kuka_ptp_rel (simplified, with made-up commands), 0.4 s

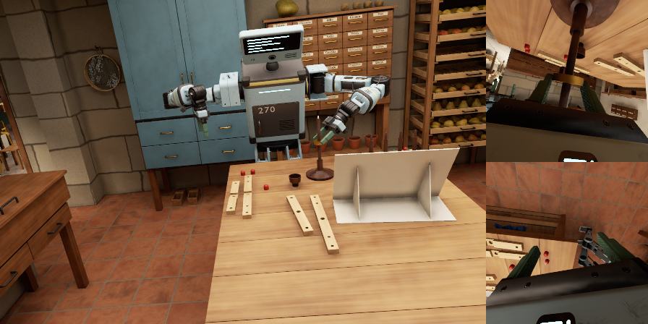R joints 11 88 27 135 99 -102 -65, 313 -394 1028, 0 0 -100, -94 -34 0, 110. L joints 106 68 -94 117 -66 32 -38, 486 181 984, 30 -76 -57, 93 36 0, 55. Torso joints 437. Base. Camera 2177 -84 1567, -93 -6 -36, -2 99 -11

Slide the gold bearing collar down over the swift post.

R: PTP_REL {A1 -0.06, A2 -0.12, A3 -0.04, A4 0.06, A5 -0.11, A6 -0.04, A7 0.01}
L: PTP_REL {A1 -10.10, A2 -2.76, A3 -0.86, A4 -4.64, A5 0.46, A6 -6.79, A7 -9.23}
L: GRIP(45.4)
